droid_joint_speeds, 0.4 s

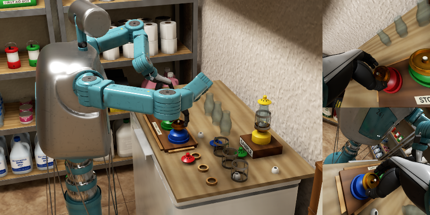R joints 99 45 -96 96 127 -76 -81, 427 -158 121, 0 0 -100, -58 82 0, 57, tips 15 11 124, 21 83 125, 4 83 125. L joints 108 22 -106 126 60 -96 126, 430 82 121, 0 -1 -100, -93 -36 0, 58, tips 16 -10 125, 21 -83 125, 4 -83 125. Torso joints 295. Base. Camera -38 -1675 957, 22 87 -44, 97 -26 -2

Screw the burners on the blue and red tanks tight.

[-0.04, -0.23, 0.01, -0.23, -0.01, -0.40, -0.56, 0.67, 0.000, 0.008, 0.000, 0.000, -0.012, 0.000, 0.000, -0.011, 0.000, -0.06, -0.21, 0.02, -0.30, 0.33, -0.26, 0.57, 0.55, 0.000, -0.005, 0.000, 0.000, 0.011, 0.000, 0.000, 0.012, 0.000, 0.001, 0.000, 0.000, 0.000]
